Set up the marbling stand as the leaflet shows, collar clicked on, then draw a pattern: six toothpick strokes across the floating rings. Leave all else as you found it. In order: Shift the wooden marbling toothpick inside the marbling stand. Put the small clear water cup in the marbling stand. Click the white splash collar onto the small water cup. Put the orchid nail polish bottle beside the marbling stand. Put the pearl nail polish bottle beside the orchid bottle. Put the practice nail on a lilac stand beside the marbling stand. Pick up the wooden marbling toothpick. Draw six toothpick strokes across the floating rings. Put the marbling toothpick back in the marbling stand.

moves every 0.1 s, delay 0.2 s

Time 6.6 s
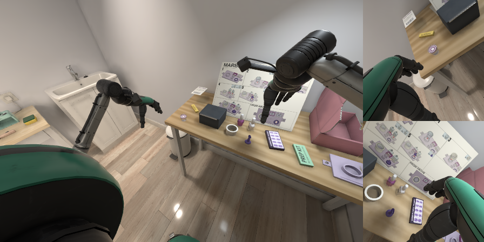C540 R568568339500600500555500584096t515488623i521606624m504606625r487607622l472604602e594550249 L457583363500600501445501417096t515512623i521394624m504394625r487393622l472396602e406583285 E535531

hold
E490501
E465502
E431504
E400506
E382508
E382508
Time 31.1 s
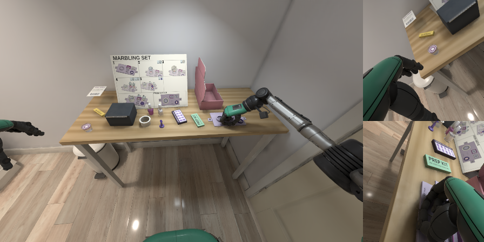C545 R566619366497600501402497517000t518539606i520551607m506544569r490540561l479539555e600563284 L382581304500600501510501401096t515512623i521394624m504394625r487393622l472396602e393581211 E494533

R500500500m500500497r500501497l500501498
R500498500
R500496500m500500497l500501498
R500494500
R500492500t501505497m500501498r500501499l500501499
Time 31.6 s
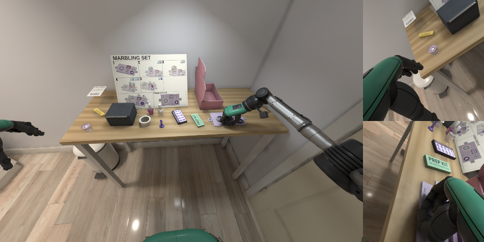C545 R565619366497600501401497517000t517539606i519551607m506544565r490541557l478541552e600563283 L382581304500600500510500401096t515512623i521394624m504394625r487393622l472396602e393581211 E494533

R500489500
R500488500
R500492500r499502499
hold
hold
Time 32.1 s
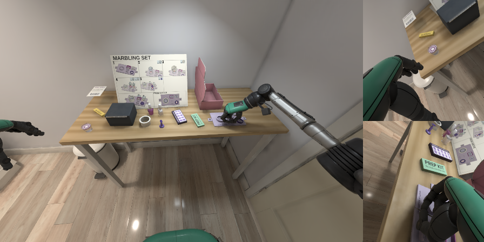C545 R566614366497600501401497517000t517539606i519551607m506545563r490542556l478542551e601562283 L382581304500600500510501401096t515512623i521394624m504394625r487393622l472396602e393581211 E494533

hold
R501491500499499499500
R503484501499497497500
R509483502499493493500
R514489502497489489500
R518494502497488487500
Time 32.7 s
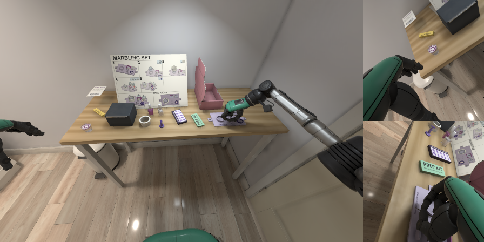C545 R567610367500600500401500514000t517539606i519551607m506545563r490543556l478542551e600559286 L382581304500600500510501401096t515512623i521394624m504394625r487393622l472396602e393581211 E494533

R517498502498488487500
R511507500499492491500
R504513499499496495500
R501512498
R500505500500499499500
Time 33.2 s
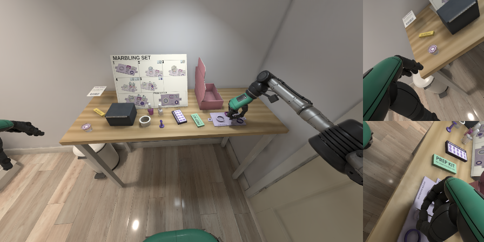C545 R575610367519598498402519496000t517539606i519551607m506545563r490543556l478542551e595555291 L382581304500600500510501401096t515512623i521394624m504394625r487393622l472396602e393581211 E494533

hold
hold
R500502500
R499505501
R499507501
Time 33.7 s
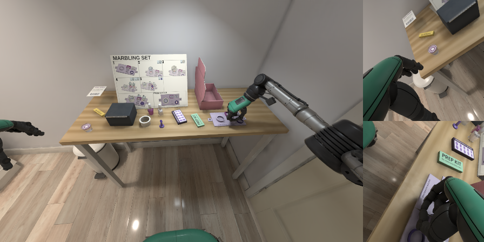C545 R575612367520598498402520495000t517539606i519551607m506545563r490543556l478542551e594555291 L382581304500600500510501401096t515512623i521394624m504394625r487393622l472396602e393581211 E494533

R500507500
R501506500t500506496i500498500
R500504500
hold
hold
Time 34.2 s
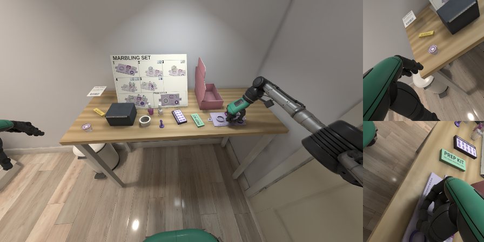C545 R575616368520598498402520495000t517539606i519551607m506545563r490543556l478542551e593556292 L382581304500600500510500401096t515512623i521394624m504394625r487393622l472396602e393581211 E494533

hold
Rt500503498i500499500
Rt501500500i500499500
Rt500499500i500501500
Rt500498500i500502500
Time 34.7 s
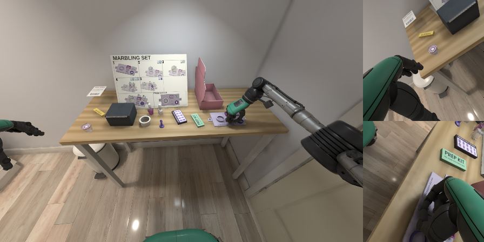C545 R574616368520598498402520495000t517539607i519552607m506545563r490543556l478542551e593557292 L382581304500600500510500401096t515512623i521394624m504394625r487393622l472396602e393581211 E494533

Rt500493501i499508500m500500502r500499502l500500502
Rt500493501i499510500m500499507r500498506l500499504
Rt500495499m500499509r500499504l501498506
Rt500498499m500499507r501497504l501499504
Rm500500505r500498504
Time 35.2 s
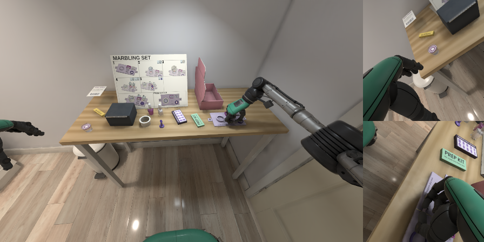C545 R574616368520598498402520495005t517532607i518560607m506544567r490541560l478541554e593557292 L382581304500600500510500401096t515512623i521394624m504394625r487393622l472396602e393581211 E494533

Rl500500502
Rr500500502
Rr500501502
Rl501500501
hold
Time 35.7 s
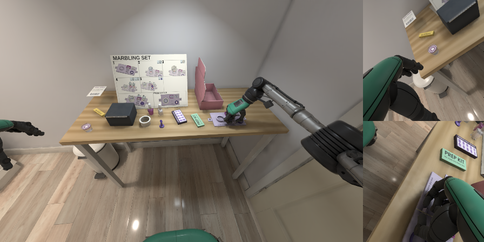C545 R574616368520598498402520495007t517531606i518563608m506543574r490540566l479540559e593557292 L382581304500600500510500401096t515512623i521394624m504394625r487393622l472396602e393581211 E494533

Rl500499501
R500495500l500499501
R500488499
R500477500
R500468500
R500467499
R500473499
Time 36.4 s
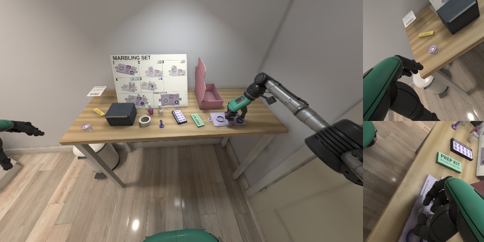C545 R574608368520598498402520495007t517531606i518563608m506543574r490540566l479539560e595554291 L382581304500600500510500401096t515512623i521394624m504394625r487393622l472396602e393581211 E494533

R500483500
R500492500
hold
hold
hold
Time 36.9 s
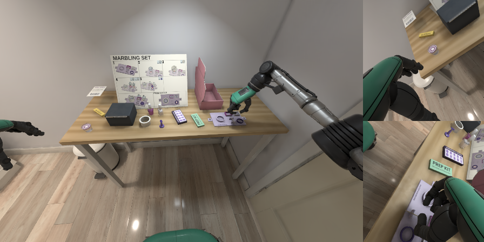C545 R574600368520598498402520495007t517531606i518563608m506543574r490540566l479539560e596552291 L382581304500600500510500401096t515512623i521394624m504394625r487393622l472396602e393581211 E494533

Rt501497504i499503505m500500504
Rt500486514i498517515m499504521
Rt502469518i500531517m498525542
Rt499466512i506535509m499549544
Rt499473503i507524501m501556527
Rt497487498m502535507
Rt498494498m501518499
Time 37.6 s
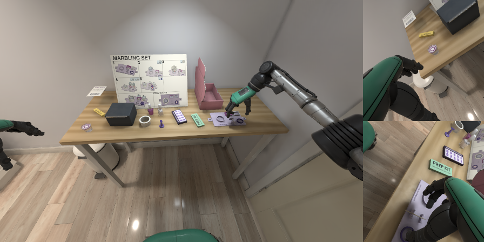C545 R574600368520598498402520495087t517494625i522602625m505589626r490540566l479539560e596552291 L382581304500600500510500401096t515512623i521394624m504394625r487393622l472396602e393581211 E494533

Rm501507499
Rm500504500
R499498499t500499500
R490493497500504501500e507498496
R480487494500508501500
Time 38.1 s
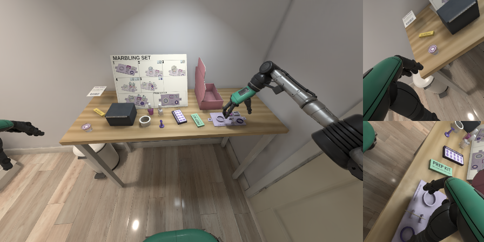C545 R574600367520598498402520495096t515488623i523606624m506607625r490540566l479539560e596552291 L382581304500600500510500401096t515512623i521394624m504394625r487393622l472396602e393581211 E494533

R468479491500512502500
R459472489501516503500
R455468489501518503500
R454468490500519503500
R453468490500519503500
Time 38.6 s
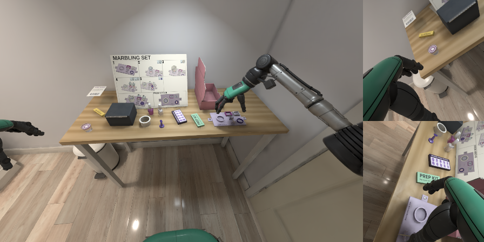C545 R557588363516599495403517518096t516488623i523605624m506607625r490540566l479539560e601552288 L382581304500600500510500401096t515512623i521394624m504394625r487393622l472396602e393581211 E494533

R453469489501518503500
R453471487501518503500e498494503
R455474485501518503500
R462479486501514502500
R472486490501510502500
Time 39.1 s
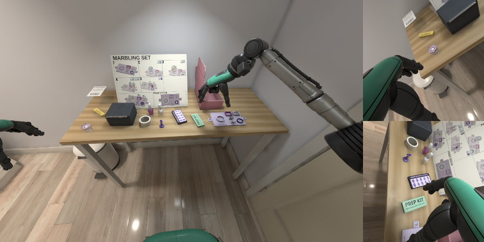C545 R533573357510599493413512548096t516488623i523605624m506607625r490540566l479539560e600550289 L382581304500600500510500401096t515512623i521394624m504394625r487393622l472396602e393581211 E494533

R486492495501506501500
R496497498
hold
hold
B501500502
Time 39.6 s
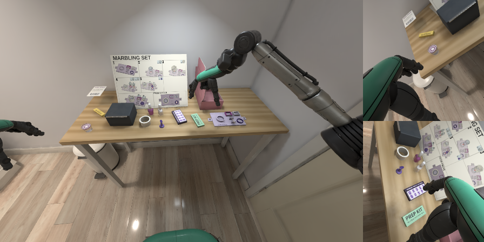C545 R526569354508599493418510557096t516488623i523605624m506607625r490540566l479539560e599549290 L382581304500600500510500401096t515512623i521394624m504394625r487393622l472396602e393581211 E494533

B505500508
B511500517
B518500526
B524500534
B529501542
B533501548
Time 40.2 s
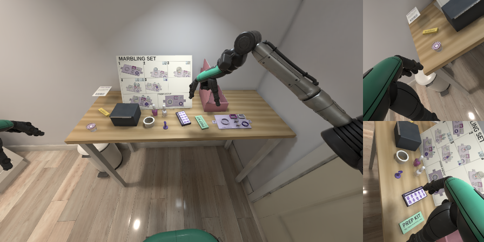C545 R526569354507600494418510557096t516488623i523605624m506607625r490540566l479539560e597549294 L382581304500600501510501401096t515512623i521394624m504394625r487393622l472396602e393581211 E494533

B536501554
B539501558
B541502561
B542502563
B542502563
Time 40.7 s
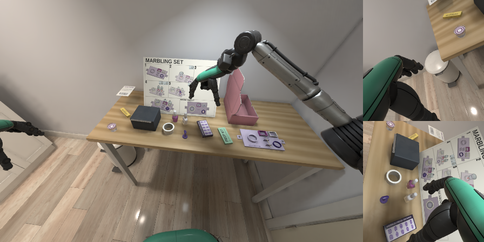C545 R526569354508599493418510557096t516488623i523605624m506607625r490540566l479539560e596549295 L382581304500600501510501401096t515512623i521394624m504394625r487393622l472396602e393581211 E494533

B541502561
B539502558
B536501554
B533501548
B528501541
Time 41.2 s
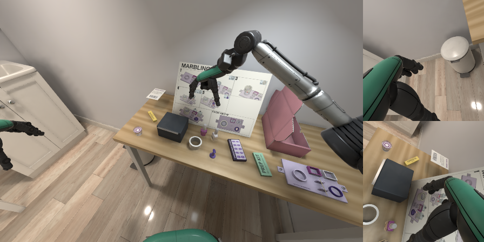C545 R526569354508599493418510557096t516488623i523605624m506607625r490540566l479539560e597549294 L382581304500600500510500401096t515512623i521394624m504394625r487393622l472396602e393581210 E494533

B523500533
B517500525
B511500516
hold
hold
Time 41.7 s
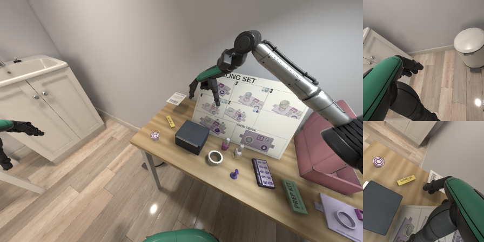C545 R526569354508599493418510557096t516488623i523605624m506607625r490540566l479539560e598549291 L382581304500600500510500401096t515512623i521394624m504394625r487393622l472396602e393581210 E494533

hold
hold
hold
R491505500500502500500t499503501i501495501m500496500
R480510498501506501500t499508501i501489501m500491500
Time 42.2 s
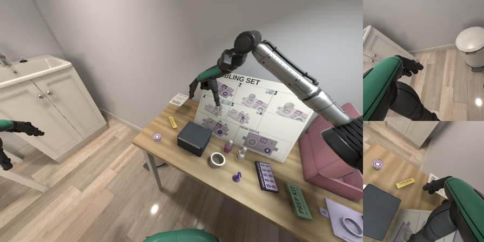C545 R526569354508599493418510557096t516488623i523605624m506607625r490540566l479539560e599549290 L382581304500600501510501401096t515512623i521394624m504394625r487393622l472396602e393581211 E494533

R468517495501510501500t500512501i500486500m500487500
R460521492502514501500t500511501i500489500m500487501
R456525489502517501500t500511500i500490500m500487500
R456526487502518502500t500511500i500494500m500494500
R457527486502517502500t500503500i500496500m500495500
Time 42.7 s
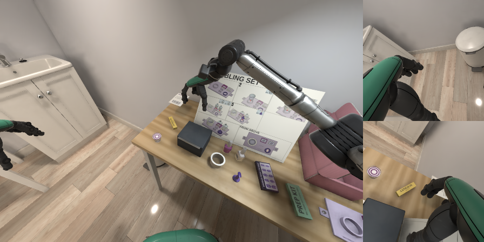C545 R512577351505600494429508570075t515501625i524589625m506591625r490540566l479539560e592554293 L382581304500600500510500401096t515512623i521394624m504394625r487393622l472396602e393581211 E494533

R457527485503517501500t500504500m500497500
R457527485503517501500i500498500m500498500l500500499
R457527485503517501500t500500499i500499500m500499500l501500500
R460529487503517501500t500500499i500499500m500499500e464513505
R465530490503516500500t500501500i500501500e465511502
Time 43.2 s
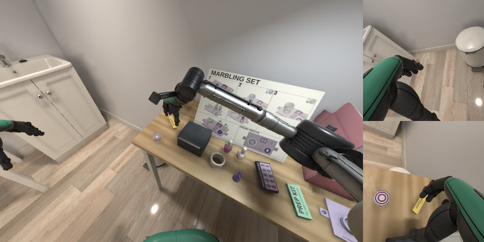C545 R489591344501600497453503588059t515509625i524583625m506584625r490540566l478539559e577562296 L382581304500600500510500401096t515512623i521394624m504394625r487393622l472396602e393581211 E494533

R478528495502511500500e476511499
R490522498501505500500
R498514500
hold
hold
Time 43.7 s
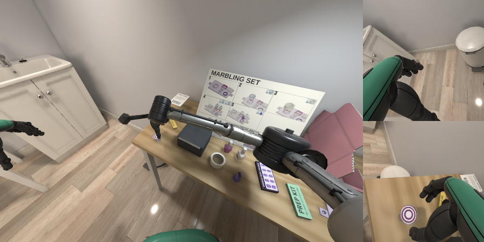C545 R477604341501600500471500596058t515510624i524584625m506583625r490540566l479539560e567567296 L382581304500600500510500401096t515512623i521394624m504394625r487393622l472396602e393581211 E494533

hold
hold
R498505497
R496510494
R496515494
R498516498
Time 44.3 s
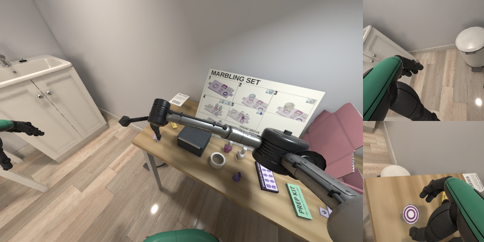C545 R476606340500600500471500596058t515510624i524584625m506583625r490540566l479539560e566568295 L382581304500600500510501401096t515512623i521394624m504394625r487393622l472396602e393581211 E494533

R500511500
R501504500
hold
Rt500503500i500497500m500497500
Rt500505500i500495500m500495500
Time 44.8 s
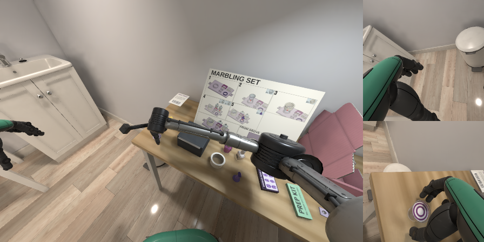C545 R475611339500600500471500596058t515510624i524584625m506583625r490540566l479539560e566570294 L382581304500600500510500401096t515512623i521394624m504394625r487393622l472396602e393581211 E494533

Ri500495500m500495500
Rt500504500i500495500m500495500
Rt500504500i500495500m500495500
Rt500504500i500495500m500495500
Rt500504500i500495500m500495500
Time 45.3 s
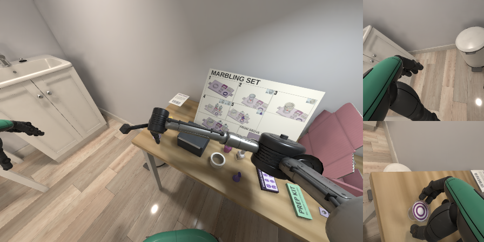C545 R475611339500600500471500596046t515516624i524577625m506577625r490540566l479539560e566570294 L382581304500600500510500401096t515512623i521394624m504394625r487393622l472396602e393581211 E494533

Rt500504500i500495500m500495500
Rt500504500i500495500m500495500
Rt499500500i500499500m500499500
Rt500505499i500498499m500499499l500500499
Rt500510498i499497499m500497498r500500497l500500497
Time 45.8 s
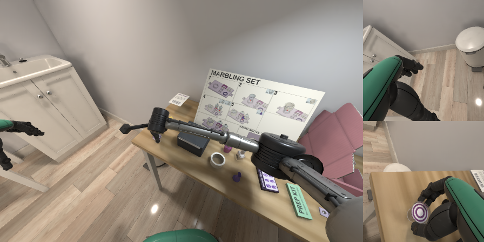C545 R476611339500600500471500596037t515519625i524571626m506570626r490540566l479539560e566570294 L382581304500600500510500401096t515512623i521394624m504394625r487393622l472396602e393581211 E494533

Rt501510498
Ri499495500m500495499r500500497l501500497
Ri500495499r500500497l501501497
hold
Rr500500497l500500498
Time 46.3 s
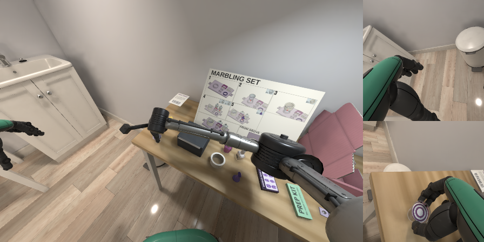C545 R476611339500600500471500596035t515521624i523571626m506571625r490540562l479539556e566570294 L382581304500600500510500401096t515512623i521394624m504394625r487393622l472396602e393581211 E494533

Rr500501497l500500498
hold
hold
Rr500501498l500501498
R500498500
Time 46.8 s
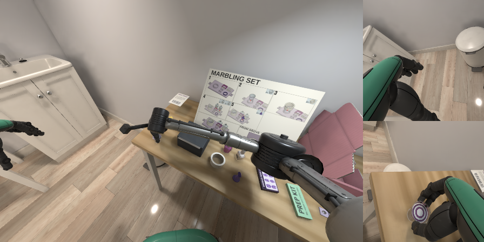C545 R476611339500600500471500596035t515520624i524571625m506570625r490541558l479540553e566570294 L382581304500600500510500401096t515512623i521394624m504394625r487393622l472396602e393581211 E494533

R500490500
R501479499r499501499l500501499
R510471494
R520468490e520489503
R529465487e527487501
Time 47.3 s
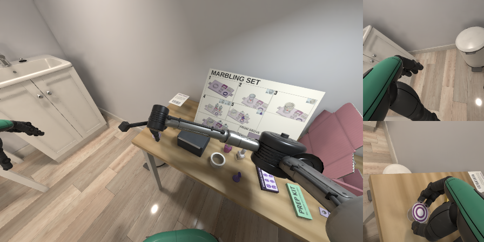C545 R476606339500600500471500596035t515520624i524571625m506570625r490542556l478541551e567568295 L382581304500600500510500401096t515512623i521394624m504394625r487393622l472396602e393581211 E494533

R533461487e529486500
R534459488499500500500e529486498
R535459490e528486497
R535459492e527484497
R536460492
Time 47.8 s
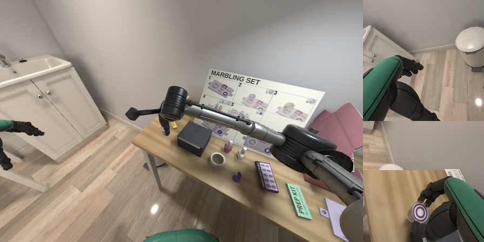C545 R491587333500600500471499596035t515520624i524571625m506570625r490542556l478542551e582561295 L382581304500600500510501401096t515512623i521394624m504394625r487393622l472396602e393581211 E494533

R536459492
R537459492
R537460492
R538462491
R539464490
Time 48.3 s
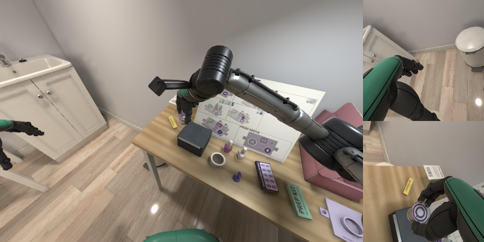C545 R510566329500600500471500596035t515520624i524571625m506570625r490542556l478542551e595553291 L382581304500600500510500401096t515512623i521394624m504394625r487393622l472396602e393581211 E494533

R539466490
R532473491
R523481493e516489489
R512490497500500500500
R504496499
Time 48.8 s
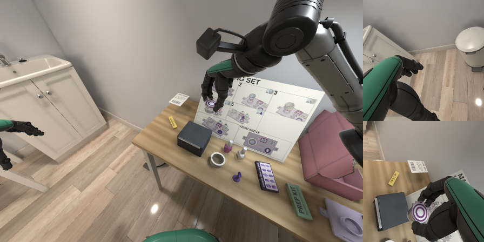C545 R528550325500600500471500596035t515520624i524571625m506570625r490542556l478542551e606547285 L382581304500600501510501401096t515512623i521394624m504394625r487393622l472396602e393581211 E494533

hold
hold
hold
Re504492498
Re510481494
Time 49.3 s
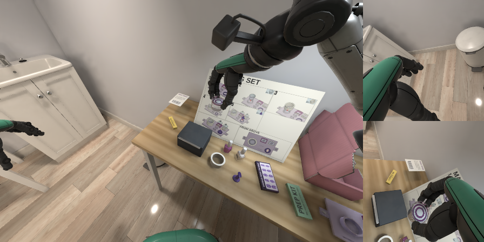C545 R530549324500600500471500596035t515520624i524571625m506570625r490542556l478542551e607546284 L382581304500600500510500401096t515512623i521394624m504394625r487393622l472396602e393581211 E494533

Re513474491
Re513472489
R500499500e511473489
Re510475489
Re508477490
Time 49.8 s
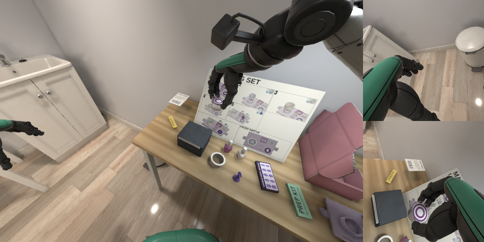C545 R530549324501600500471500596035t515520624i524571625m506570625r490542556l478542551e613534280 L382581304500600501510501401096t515512623i521394624m504394625r487393622l472396602e393581211 E494533

Re507478490
Re505480491
Re505479490
Re504479490 Le500498499
R500499499500500501500e503480489
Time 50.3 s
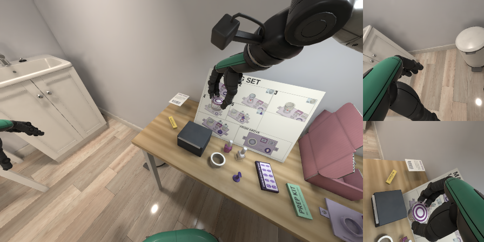C545 R530549324501600500471500596035t515520624i524571625m506570625r490542556l478542551e616523275 L382581304500600500510501401096t515512623i521394624m504394625r487393622l472396602e393581211 E494533

R500499500e501484492
hold
hold
hold
hold
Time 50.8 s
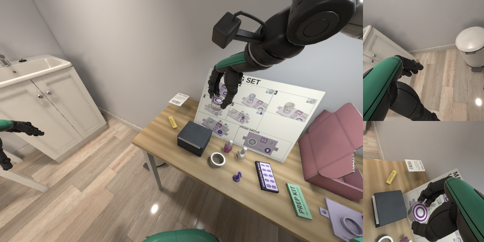C545 R530549324500600500471500596035t515520624i524571625m506570625r490542556l478542551e617516272 L382581304500600500510501401096t515512623i521394624m504394625r487393622l472396602e393581211 E494533

hold
R510494497
R521487493
R533479488
R541475484
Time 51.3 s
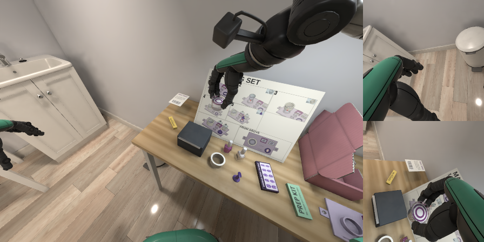C545 R532547323500600500471500596035t515520624i524571625m506570625r490542556l478542551e620517269 L382581304500600500510500401096t515512623i521394624m504394625r487393622l472396602e393581211 E494533

R546476481
R548479479
R549483477
R549486475
R549490473
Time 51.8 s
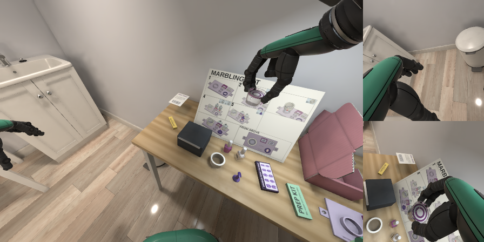C545 R554536315499600500471499596035t515520624i524571625m506570625r490542556l478542551e629525250 L382581304500600500510501401096t515512623i521394624m504394625r487393622l472396602e393581211 E494533

R549495472
R549500471e501530459
R548504470e498534460
R547509470e494535462
R545513469
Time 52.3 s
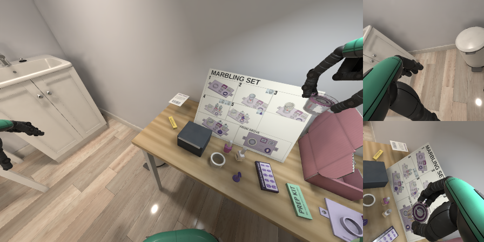C545 R579533301500600500472500596035t515520624i524571625m506570625r490542556l478542551e631540227 L382581304500600500510500401096t515512623i521394624m504394625r487393622l472396602e393580211 E494533

R543520468
R541523469
R538528471e477527457
R536531472e473526456
R533535472e470525462
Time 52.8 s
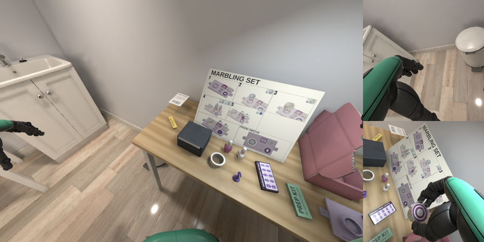C545 R602542285500600500472500596035t515520624i524571625m506570625r490542556l478542551e623557206 L382581304500600500510500401096t515512623i521394624m504394625r487393622l472396602e393581211 E494533

R529537475e470525470
R521531482e476523483
R514521489e485524500
R509515493e490532520
R505511496500500500500e491544543
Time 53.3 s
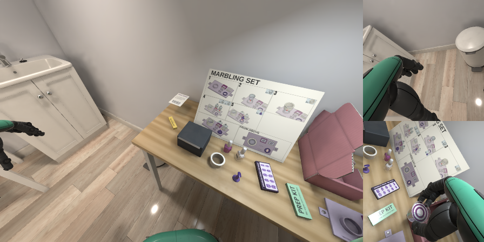C545 R616559274500600500471500596035t515520624i524571625m506570625r490542556l478542551e610570194 L382581304500600501510501401096t515512623i521394624m504394625r487393622l472396602e393581211 E494533

R502505499e494534542
Re499514522
hold
hold
hold
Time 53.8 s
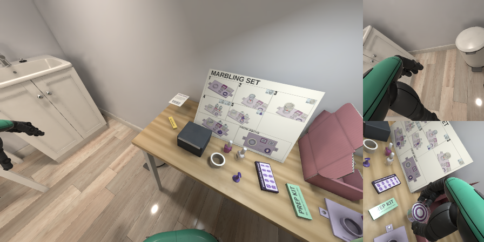C545 R618563272500600500472500596035t515520624i524571625m506570625r490542556l478542551e607583207 L382581304500600500510500401096t515512623i521394624m504394625r487393622l472396602e393581211 E494533

hold
hold
hold
R502501497500496500500
R504503495500491500500t502509499r500501500e500496493
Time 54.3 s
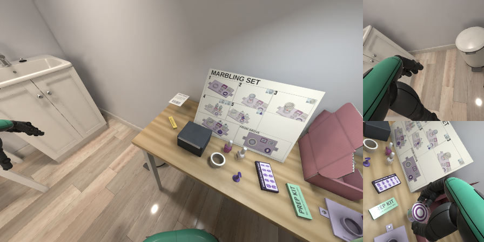C545 R618563272500600500472500596035t515520624i524571625m506570625r490542556l478542551e607582207 L382581304500600500510501401096t515512623i521394624m504394625r487393622l472396602e393581211 E494533

R507506493500486500500e501489484
R509507492500482500500e503484477
R510507491501481500500e504480477
R509507491501480500500e505478478
R509507492501480499500e505476479
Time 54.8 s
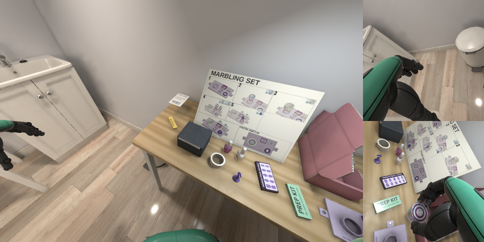C545 R621566269500600499451500587035t517520624i524571625m506570625r490543556l478542551e608576199 L382581304500600500510500401096t515512623i521394624m504394625r487393622l472396602e393581211 E494533

R509508492500481499500e506475483
R509508492500481500500t499509499e506475485
R509510491500480500500e506473486
R509512492500480500500e506473488
R508513493500481499500e506474491
